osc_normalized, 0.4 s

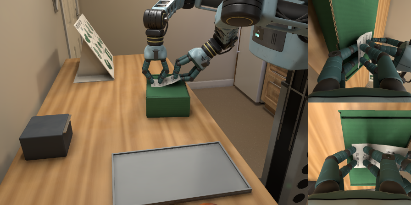R 503 -80 972, 1 0 -100, -99 13 -1, 15, tips 19 -15 130, 19 16 131, -19 15 131, -19 -14 130. L 422 -61 984, 76 -10 -64, 63 -8 77, 0, tips 19 7 130, 19 -8 130, -19 -8 131, -19 7 131. Base. Camera 649 832 1322, -13 -89 -44, -99 16 -2

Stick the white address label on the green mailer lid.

[0.002, 0.001, -0.001, 0.000, 0.000, 0.000, 0.72, 0.000, -0.001, 0.012, 0.000, 0.000, 0.000, 0.000, 0.000, 0.000, 0.000, -0.010, 0.004, 0.002, 0.000, -0.001, 0.000, 0.000, 0.000, 0.72, 0.000, 0.032, 0.001, 0.000, -0.056, 0.003, 0.000, -0.029, 0.002, 0.000, 0.040, 0.001, 0.000, 0.000, 0.000]
